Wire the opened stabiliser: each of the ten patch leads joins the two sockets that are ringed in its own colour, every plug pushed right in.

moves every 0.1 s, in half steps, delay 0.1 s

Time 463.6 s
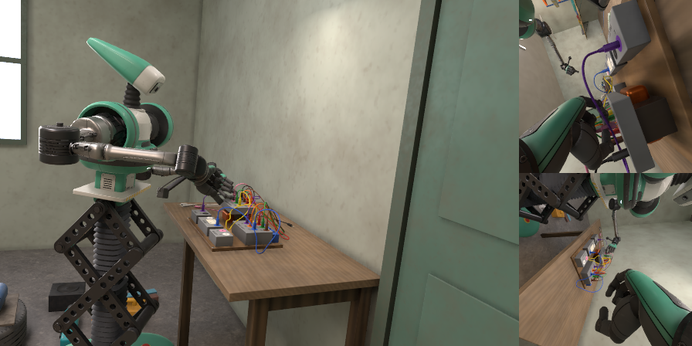C509 R476572548565567534463489592010t517530606i517565608m506543574r490540566l479539560e374538516 L484606714588536469531504595000t518463605i522443608m507454561r490456555l478457550e368589745

L501526506t505481489i503521483
L502526504t505477486i505523483
L501530506t505478486
L501534506
hold
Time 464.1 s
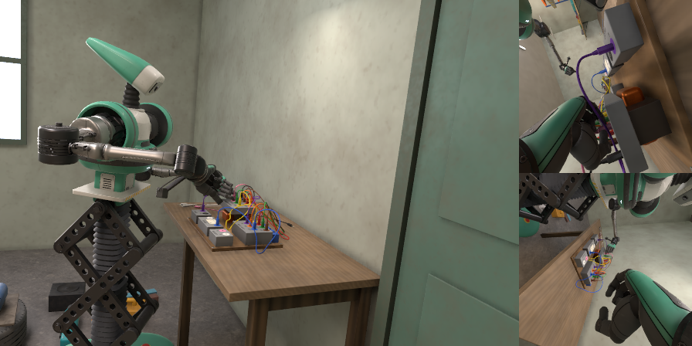C509 R475572548566567534463489592010t517530606i517565608m506543574r490540566l479539560e374538516 L483609714588536470531503595000t513462604i518443608m507455562r490456556l478458551e369589744

hold
L502516504
L502508501
L502506501
L502508501500500500500
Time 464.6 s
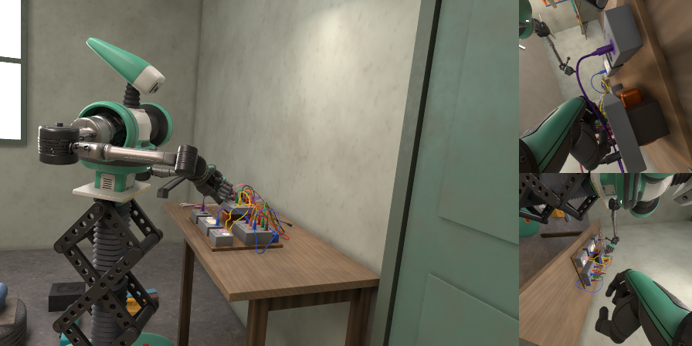C509 R476572548565567534463489592010t517530606i517565608m506543574r490540566l479539560e374538516 L483609714588537470531504595000t513462604i518443608m507455562r490456556l478458551e368589744

hold
hold
L502500501
hold
Lt507477485i506524482
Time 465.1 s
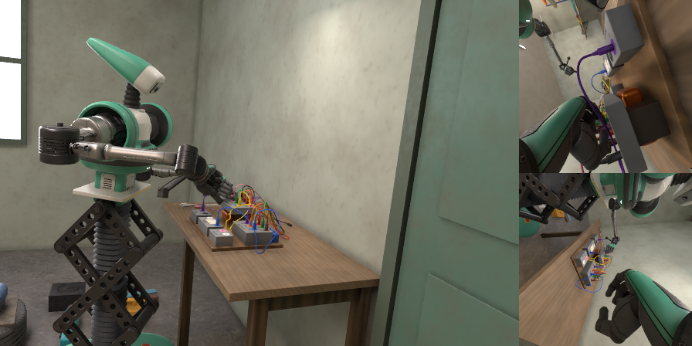C509 R476572548565567534463489592010t517530606i517565608m506543574r490540566l479539560e374538516 L483609714588537470531504595000t514463605i518443608m507455562r490456556l478458551e368589744

hold
L500500500
hold
hold
hold
L500500500
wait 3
Li506524481
Lt505482489i504519486m500501503r500501502l500501501
Lt504495498i501505495m500502507r500501503l501502505
Lt503506501i499494499m500501506r500502508
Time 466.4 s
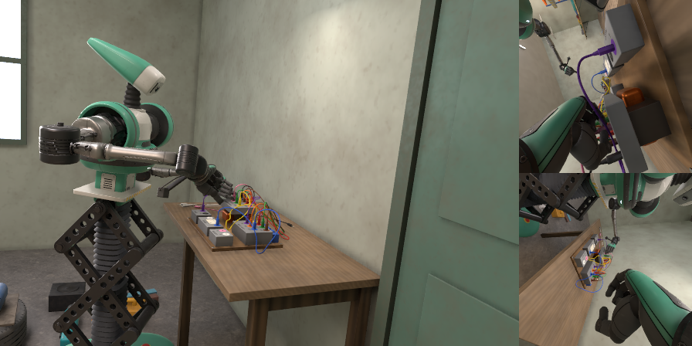C509 R476572548565567534463489592010t517530606i517565608m506543574r490540566l479539560e374538516 L483609714588537470531504595000t515463605i519443608m507455563r490457556l478459551e368589744

Lt503509502i499492499m499501508r500502505l501501507
Lt502509503i499492500m500502504r500501503
Lt500505501m500501504r500500502
Lt500501499i500499500m500499502r500500502
L499498502t500499499r500500502
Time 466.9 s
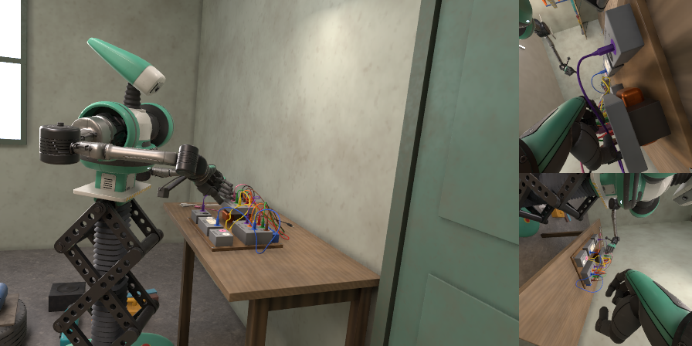C509 R476572548565567534463489592010t517530606i517565608m506543574r490540566l479539560e374538516 L483609714588537470531504595011t518472607i517434608m507458573r490459563l479461559e368589744

L492494505i500501500
L482490510r500501501
L470476517498506506500r500501501
L463460524497512512500
L469456530496518521500
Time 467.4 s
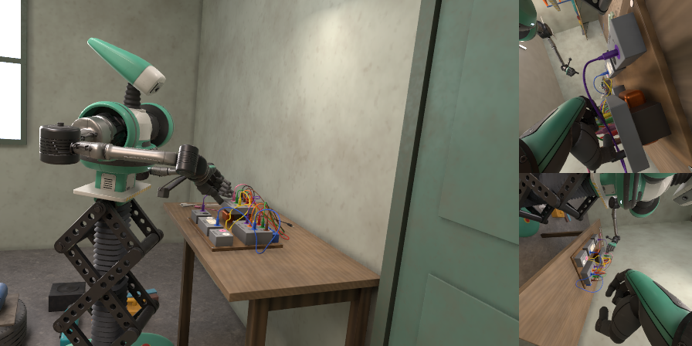C509 R476572548565567534463489592010t517530606i517565608m506543574r490540566l479539560e374538516 L480606716587538468532504594011t518471606i517435608m506456574r490460566l479461559e366588744

L476458534493524529500
L479462541489524533500
L477470544485520535500
L472486544483512534500e521470530
L469500545484506533500e508476521
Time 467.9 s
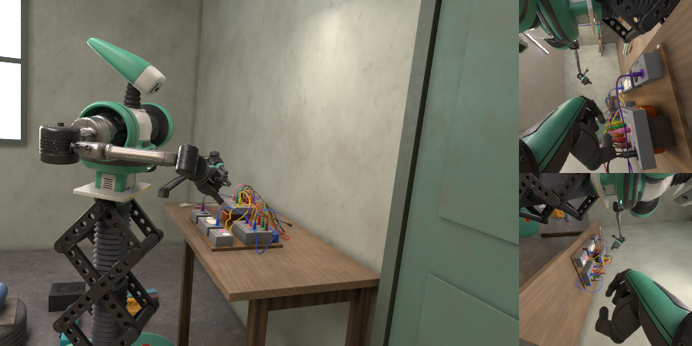C509 R476572548565567534463489592010t517530606i517565608m506543574r490540566l479539560e374538516 L472597724568554450546522586010t518471606i517435608m506456574r490460566l479461559e372580755

L465516544487498532500e495484511
L465526544489492533500e487488506
L466532542494488539500e484484506
L469532542497486546500e490478512
L469530542502488553500e499468521
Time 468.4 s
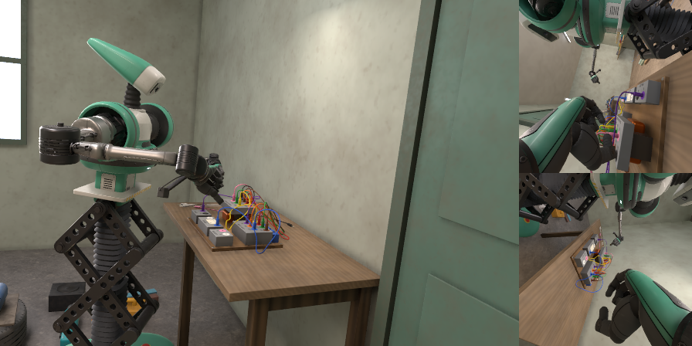C509 R476572548565567534463489592010t517530606i517565608m506543574r490540566l479539560e374538516 L462602736551566445533544583010t518471606i517435608m506456574r490460566l479461559e370575758

L471530543506492561500e512460526
L473530542510496566500e529452533
L474532541514500568500e544448535
L474534541518504568500e554444534
L474534538519508567500e566444530
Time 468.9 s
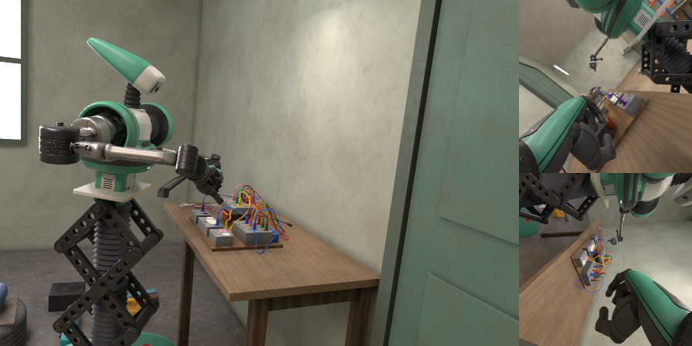C509 R476572548565567534463489592010t517530606i517565608m506543574r490540566l479539560e374538516 L453611747512587452501549587010t518471606i517435608m506456574r490460566l479461559e375564765

L474534538524512560500e566444523
L474534538530514550500e565444517
L469534537535518539500
L470534536537522528500
L471540531536524518500
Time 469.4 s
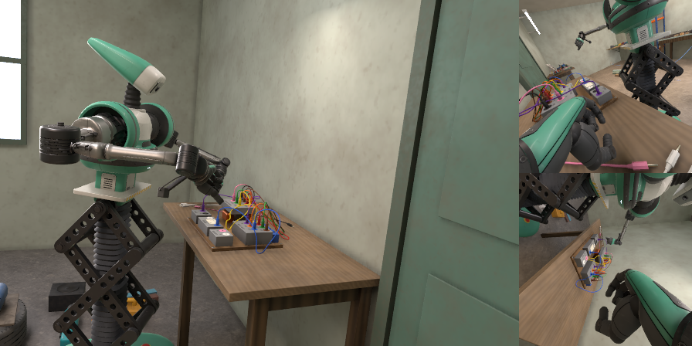C509 R476572548565567534463489592010t517530606i517565608m506543574r490540566l479539560e374538516 L443620758463589474491525597010t518471606i517435608m506456574r490460566l479461559e391550771

L473544528531524510500
L480548520523520505500
L488548516513512501500
L496538507506506502500
L497528501
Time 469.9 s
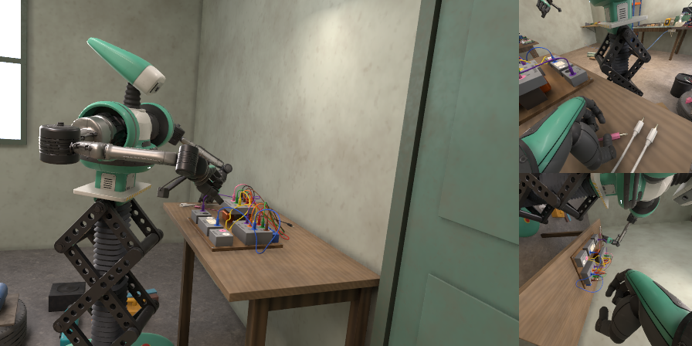C509 R476572548565567534463489592010t517530606i517565608m506543574r490540566l479539560e374538516 L437631766452588503507501600010t518471606i517435608m506456574r490460566l479461559e397548771

L501514498
hold
L500500500
hold
hold
L497508501500496500500
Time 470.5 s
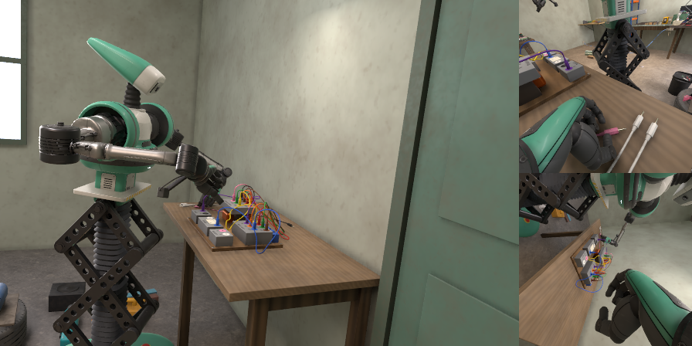C509 R476572548565567534463489592010t517530606i517565608m506543574r490540566l479539560e374538516 L436635766451587504508500600010t518471606i517435608m506456574r490460566l479461559e397553770

L496516500500494500500
L496520500
L500518500
L500514500
L500508500
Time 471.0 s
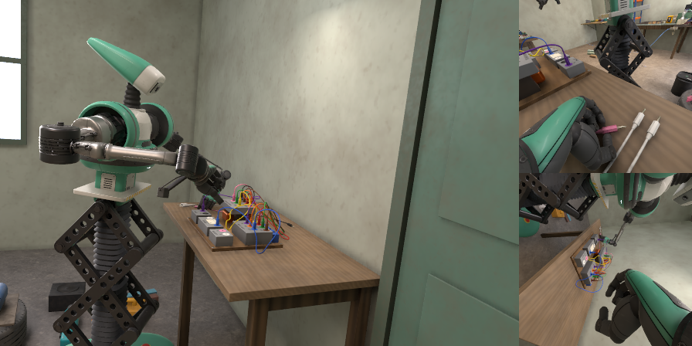C509 R476572548565567534463489592010t517530606i517565608m506543574r490540566l479539560e374538516 L436639766451587503506500600010t518471606i518435608m506456574r490460566l479461559e396556769

hold
hold
L499506502t499498501i500502501
Lt499496501i500504501
hold
Lt499496500i500505500
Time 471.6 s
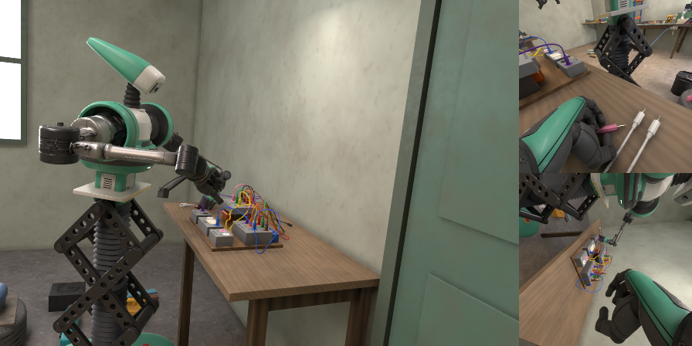C509 R476572548565567534463489592010t517530606i517565608m506543574r490540566l479539560e374538516 L436639766451587503506500600009t518470606i518436608m506456574r490460566l479461559e396557769

Li500505500
Li501505500
Lt499498500i501504500
Lt499500500i500500501
Lt500492496i501508496m500500499r500500499l500500499
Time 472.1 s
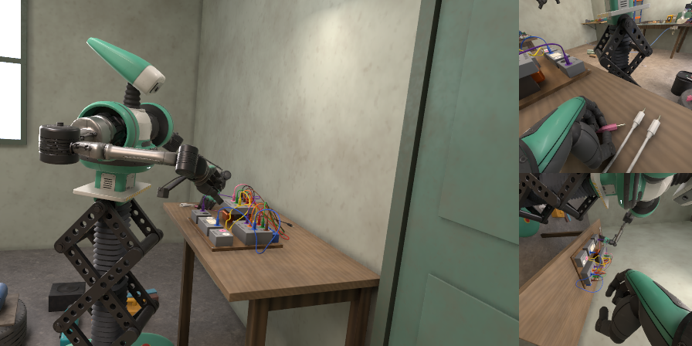C509 R476572548565567534463489592010t517530606i517565608m506543574r490540566l479539560e374538516 L436639766451587503506500600002t519466606i519442607m506456574r490460566l479461559e397557769

Lt501482490i503517490m500500497r500500497l500500497
Lt503476484i505522484
Li505521485m500500497r500500497
Li505521485m500500497r500500497l501499498
Lt502477485m500500497l501499498
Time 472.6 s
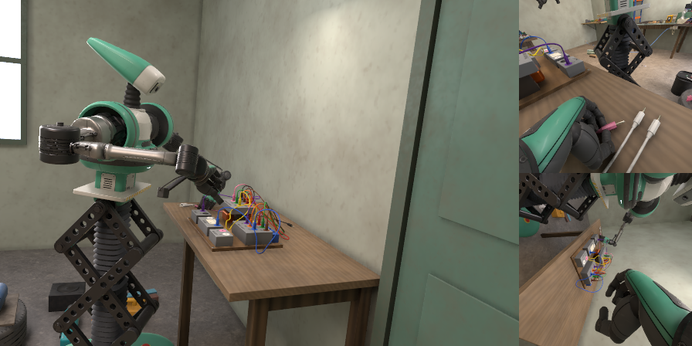C509 R476572548565567534463489592010t517530606i517565608m506543574r490540566l479539560e374538516 L436639766451587503506500600000t519464605i519444606m506456571r490460563l479460556e396557769

L498504499m500500497r500500497l501499498
L498502499m500500497l500500498
L499492497500498500500t502476484i505522484m500500497r500499497l500500498
L502476494501496503500
L511454486503490507500t502478485i505521485m500500497l500499498
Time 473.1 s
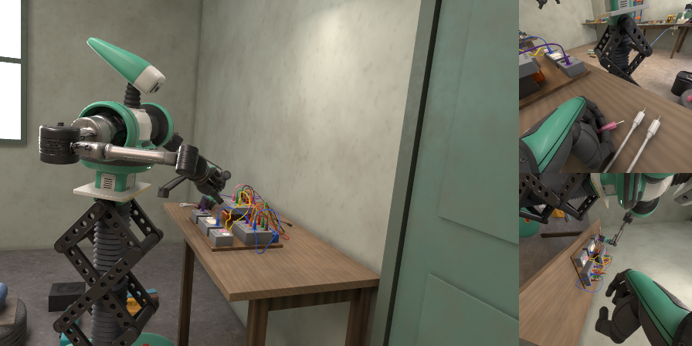C509 R476572548565567534463489592010t517530606i517565608m506543574r490540566l479539560e374538516 L436639766451587502505500600000t519464606i519444607m506456566r490460559l479460553e396556769

L523440474504484512500t502482489i504518489r500499498
L535430460501478517500t501486492i503514492m500500497r500499498l500499498
L544424450499472521500t500489494i502511494m500499498
L548420443493474519500r499499499l500499499
L549418441487478513500t501486492i503514492m500499500r499498500
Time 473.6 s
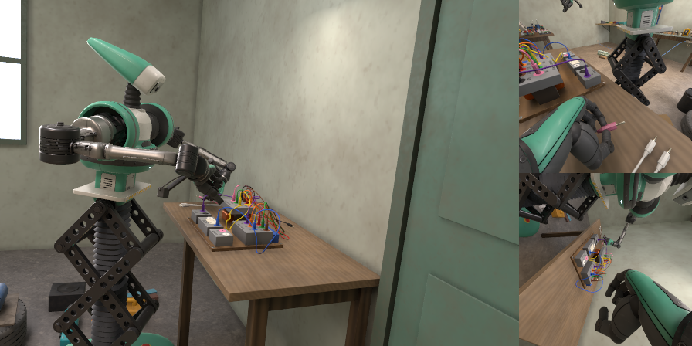C509 R476572548565567534463489592010t517530606i517565608m506543574r490540566l479539560e374538516 L442623757442581495490498599000t518464606i519444608m507456562r491459556l478458551e398550770

L547414440478486501500t502483490i503516490
L546412439473494490500t502481488i504518488e509492501
L546412439470504476500t503479486i505520486m500500501l500501501
L546412439469512466500t503477484i504522484
L544412438471520456500t503476483i505522483
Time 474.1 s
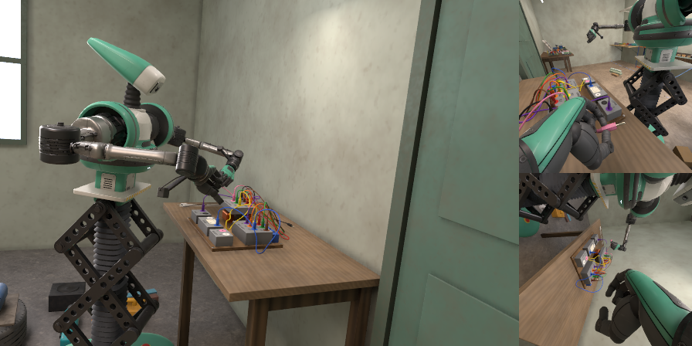C509 R476572548565567534463489592010t517530606i517565608m506543574r490540566l479539560e374538516 L455601741445580475481517597000t518464606i519444608m507455562r490457556l478458550e400550770

L542416434475524446500
L540424429482524439500
L539438423488522436500
L540456411498518435500e510510495
L540474402508512434500e510510495
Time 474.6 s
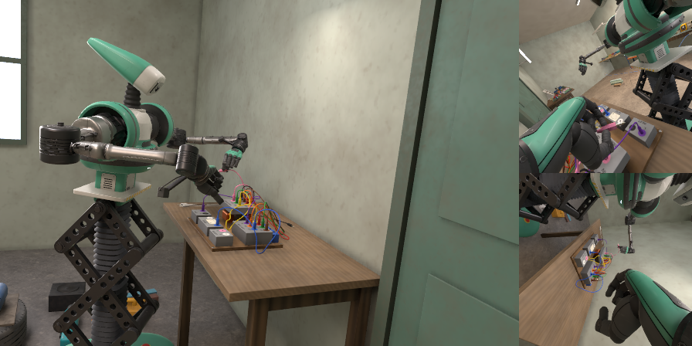C509 R476572548565567534463489592010t517530606i517565608m506543574r490540566l479539560e374538516 L468581723482593468515535592000t518464606i519444608m506455563r490457556l478458551e403553769

L540488395518502438500e506502499
L541496391523490441500
L541500386526476448500
L542502385526464455500
L543500383522452462500e563542464
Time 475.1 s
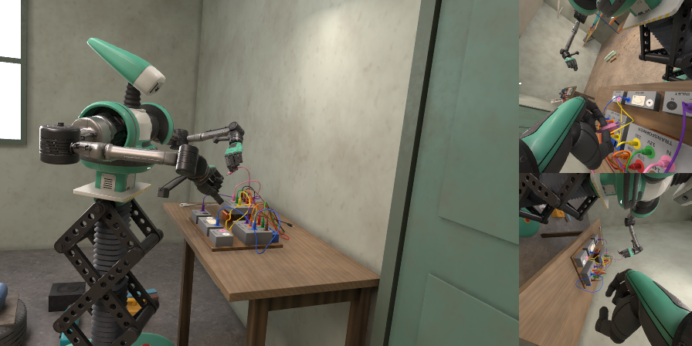C509 R476572548565567534463489592010t517530606i517565608m506543574r490540566l479539560e374538516 L481578697532594486526506596000t518464606i519444608m506455563r490457556l478458551e407553768

L546500382517444466500e587566437
L548500383509440470500e602574410
L548500383504438472500e604570388
L537504389501440472500
L523512396502446471500
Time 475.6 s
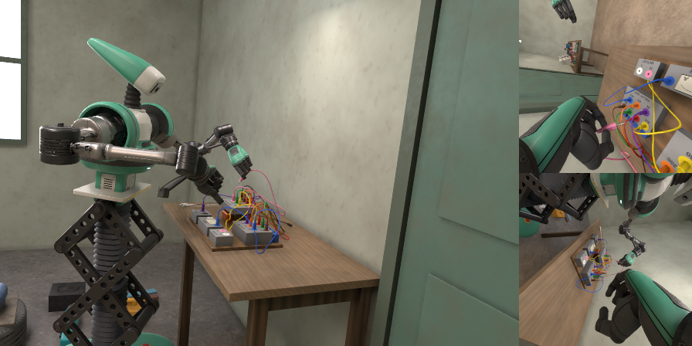C509 R476572548565568534463489592010t517530606i517565608m506543574r490540566l479539560e374538516 L494577669555581521478490597000t518464606i519444608m506455563r490457556l478458551e430568750

L495532411504458467500
L469548426507470462500
L442568442508486458500
L425578455512500455500
L424584466512510458500
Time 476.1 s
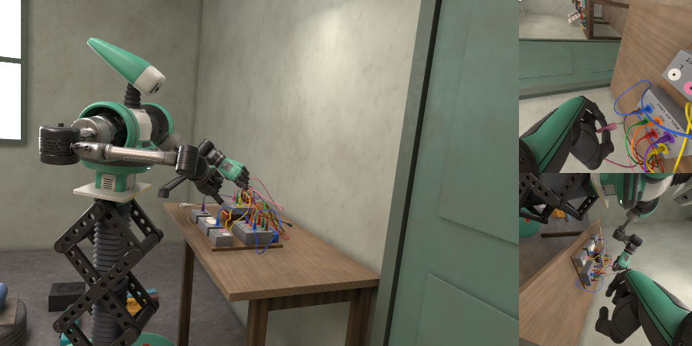C509 R476572548565567534463489592010t517530606i517565608m506543574r490540566l479539560e374538516 L492585648567560543447498585000t518464606i519444608m506455563r490457556l478458551e438580727

L436582474512514465500
L457576482509510478500
L476564489505506489500
L490546496500504496500e491504504
L497528501t503480486i504520486m500500499r500500499l500499499
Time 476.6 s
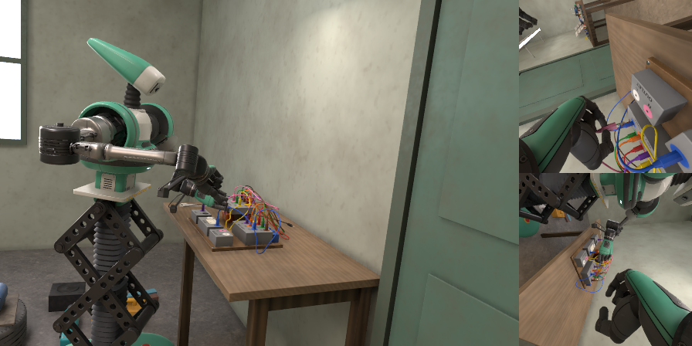C509 R476572548565567534463489592010t517530606i517565608m506543574r490540566l479539560e374538516 L478604641583537541454504589000t518464606i519444608m506455563r490457556l478458551e430588727

L500512500500500500500t502484490i503516490m500499498r500499498
Lt502488493i502512493
L500500500t502489494
Lm500500501r500500501
hold
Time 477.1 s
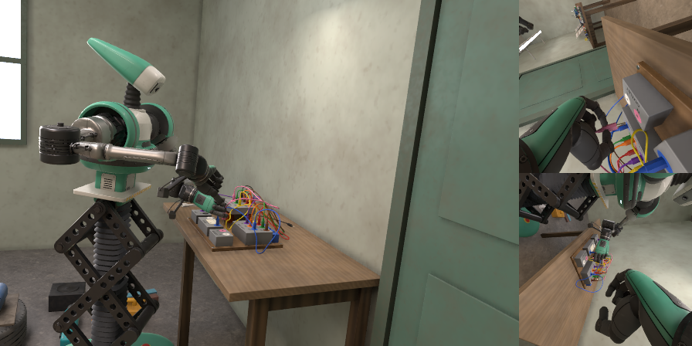C509 R476572548565567534463489592010t517530606i517565608m506543574r490540566l479539560e374538516 L478608641584537541455504589000t518465606i521444608m506454561r490456555l477457550e429588727

hold
hold
hold
hold
L502514497495500492500
L503528495490500486500
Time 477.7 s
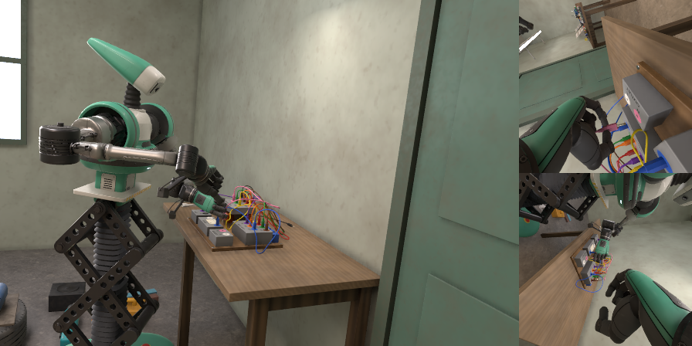C509 R476572548565567534463489592010t517530606i517565608m506543574r490540566l479539560e374538516 L478608641584537541455504589001t518465607i521444608m506454562r490456556l477457550e429588727

L500532496t502486492i500512492r500501500l501501501
L501522498t502488493i499511493
L500512500
hold
Lt503487493i495511493
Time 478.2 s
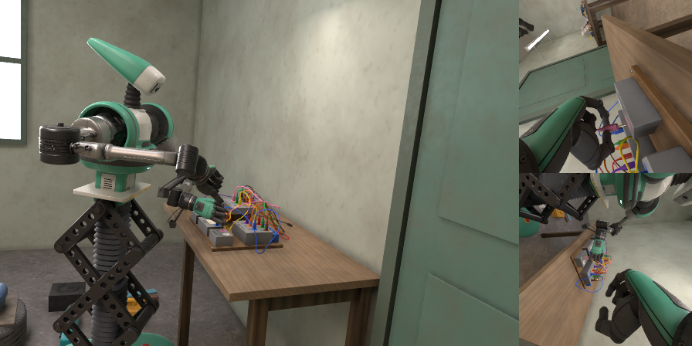C509 R476572548565567534463489592010t517530606i517565608m506543574r490540566l479539560e374538516 L478614640586534539455510589000t518465607i526445608m506454562r490457556l478458551e427590727

hold
hold
hold
Lt503488493i501511493
hold
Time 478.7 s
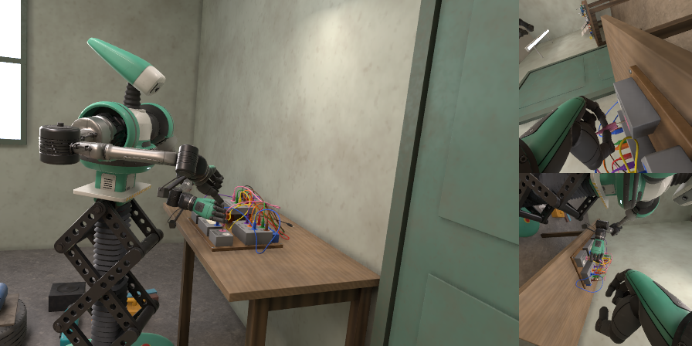C509 R476572548565567534463489592010t517530606i517565608m506543574r490540566l479539560e374538516 L478614640586534539455510589000t519465606i520444608m506454562r490457556l478458551e427590727

hold
hold
hold
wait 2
L497500508
L497500517
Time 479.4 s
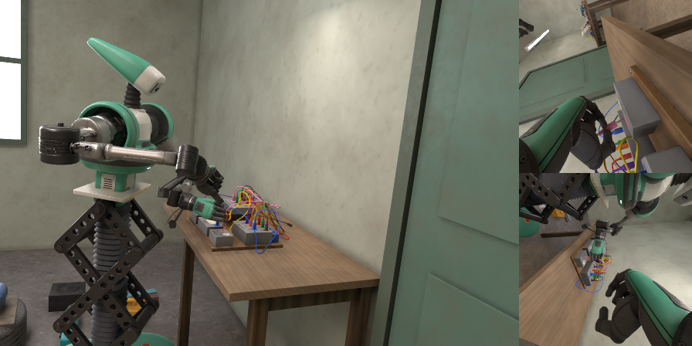C509 R476572548565567534463489592010t517530606i517565608m506543574r490540566l479539560e374538516 L478614640586534539455510589000t520465606i519444608m506454562r490457556l478458551e427590727

L496504514
L498506506
L500506500
L499506497
hold
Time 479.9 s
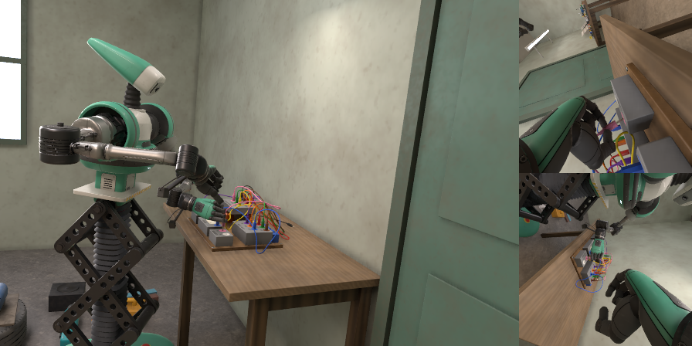C509 R476572548565567534463489592010t517530606i517565608m506543574r490540566l479539560e374538516 L477615642586534539455510589000t521465606i519444608m506454562r490457556l478458551e426590729

hold
Lt500487493
Lt501484491i503514491
Lt501482489i504516489
L502500501t501480487i504518486
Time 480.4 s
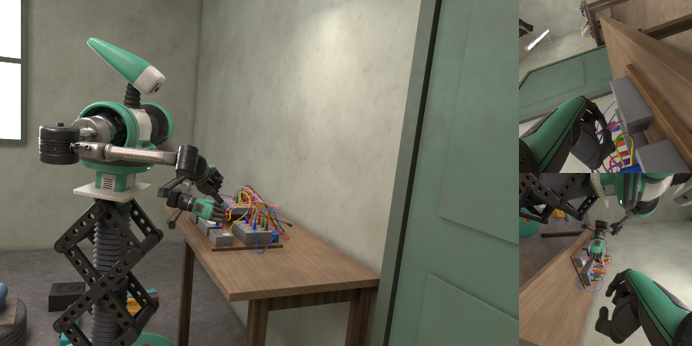C509 R476572548565567534463489592010t517530606i517565608m506543574r490540566l479539560e374538516 L477615642586534539455510589000t520465606i519444608m506454562r490457556l478458551e426590729

Lt501483491i503515490r500499499l500499500
L502500501498500499500t500488494i502511493
L500500500
L498502499i501514490
L498502496t501486492i497517486r500501500
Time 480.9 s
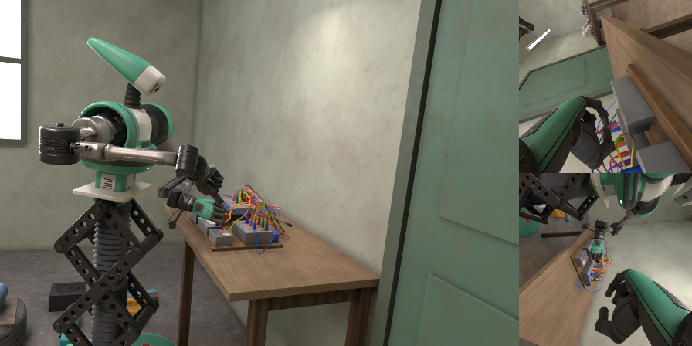C509 R476572548565567534463489592010t517530606i517565608m506543574r490540566l479539560e374538516 L478615642586534539455512589000t520464606i525443610m506454562r490456555l478458551e426590729

L496502495t502484490i499520484
L497500493t504484491i503517488
Lt504483490
L500498496t504480488i504519486
Lt505478486i505520484
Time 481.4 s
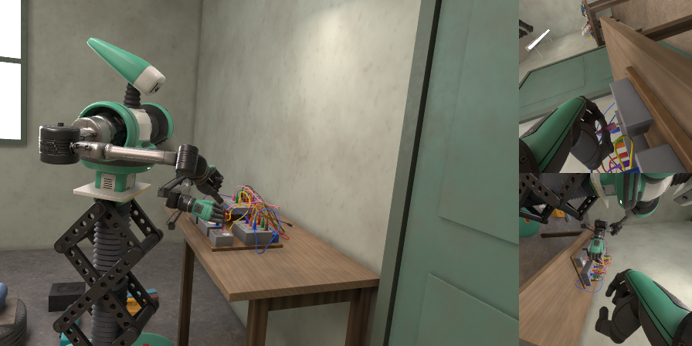C509 R476572548565567534463489592010t517530606i517565608m506543574r490540566l479539560e374538516 L477616641586534539455511589000t518464606i519444608m506454562r490457555l478458551e426591728

Lt505476484i506522481l501501500
hold
hold
L501504498
L501512498
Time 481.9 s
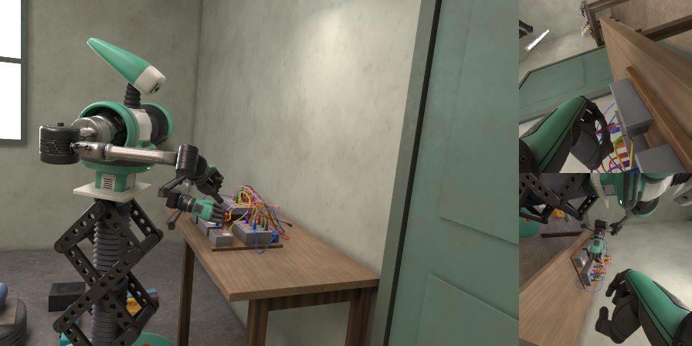C509 R476572548565567534463489592010t517530606i517565608m506543574r490540566l479539560e374538516 L477616641586534539455511589000t518464606i519444608m506454562r490457555l478458551e426591728

L500518500
L500520500
L500520500
L499524502
L501528503e501500498
